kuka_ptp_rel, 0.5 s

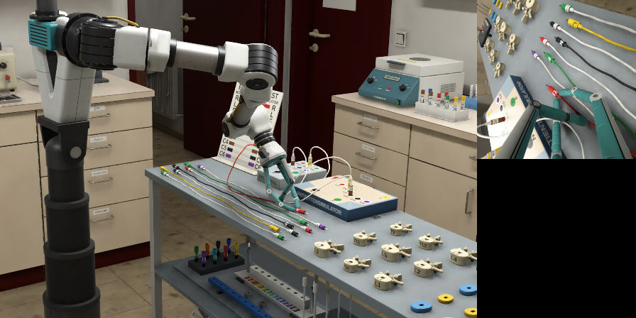R joints 84 33 -125 96 62 -87 -21, 566 -332 15, 6 -61 -79, -8 78 -62, 40, tips 0 53 154, 11 6 200, -12 7 199. Torso joints 483. Base. Camera -838 -1829 763, 60 75 -28, 79 -62 2

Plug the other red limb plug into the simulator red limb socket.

PTP_REL {A1 -0.24, A2 -0.03, A3 -0.02, A4 -0.34, A5 -0.12, A6 0.23, A7 -0.14}
GRIP(43.3)
SET_index({index_x 2.1, index_y 4.1, index_z 0.8})
SET_middle({middle_x -0.5, middle_y 1.8, middle_z 3.5})
